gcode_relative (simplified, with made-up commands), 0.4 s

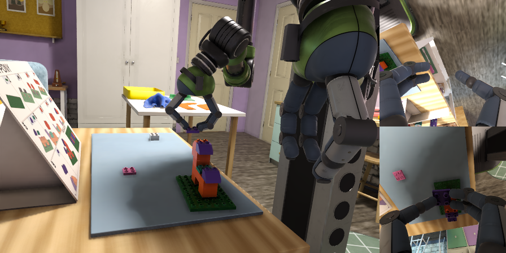R 383 62 133, 0 0 -100, -98 18 0, 21, tips 0 -19 128, 12 19 131, -12 19 131. L 416 471 191, 1 1 -100, 43 90 1, 43, tips 0 31 129, 12 -30 131, -12 -30 130. Base. Camera 617 661 278, -35 -91 -21, -94 34 7

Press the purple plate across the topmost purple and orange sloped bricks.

T1 G91 G1 X-3.8 Y32.2 Z3.1 A0.1 B-0.3 C2.2 S6.5
T2 G91 G1 X0.1 Y0.4 Z-0.2
